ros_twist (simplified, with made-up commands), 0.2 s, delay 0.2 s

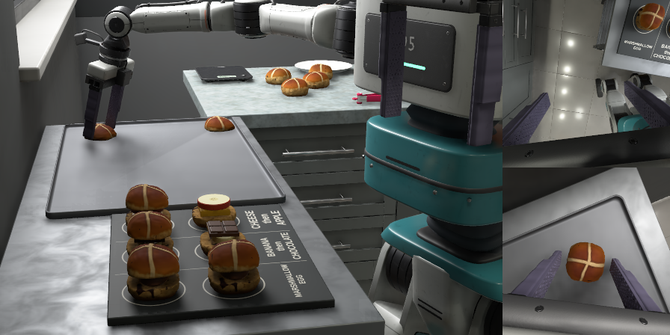R 387 -784 27, 18 -21 -96, -76 -64 0, 84. L 345 283 272, 0 0 -100, 0 -100 0, 128. Base. Camera 891 872 465, -46 -84 -30, -88 48 0

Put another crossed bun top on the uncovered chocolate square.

right_twist: {linear: {x: 0.000, y: 0.000, z: -0.003}, angular: {x: 0.00, y: 0.00, z: 0.00}}
right_gripper: {position: 0.057}
left_twist: {linear: {x: 0.000, y: 0.000, z: 0.000}, angular: {x: 0.00, y: 0.00, z: 0.00}}
left_gripper: {position: 0.128}
cmd_vel: {linear: {x: 0.000, y: 0.000}, angular: {z: 0.00}}
